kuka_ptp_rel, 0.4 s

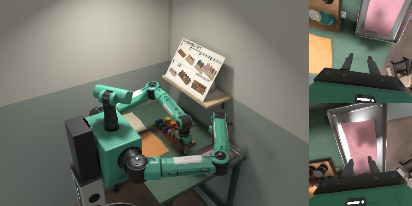R joints 92 30 -89 81 -89 92 -131, 677 -155 112, 0 0 -100, 4 -100 0, 46. L joints 100 5 -93 101 98 -86 97, 458 -105 135, 0 -1 -100, 3 -100 1, 45. Torso joints 542. Base. Camera -364 -1155 1321, 43 72 -54, 86 -52 -1

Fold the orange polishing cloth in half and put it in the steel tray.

R: PTP_REL {A1 0.14, A2 0.28, A3 0.06, A4 0.67, A5 0.00, A6 0.04, A7 0.38}
L: PTP_REL {A1 0.17, A2 -0.03, A3 0.09, A4 0.39, A5 -0.01, A6 -0.03, A7 0.43}
SET_base({forward -8.0, left -2.9, turn_left 0.74})
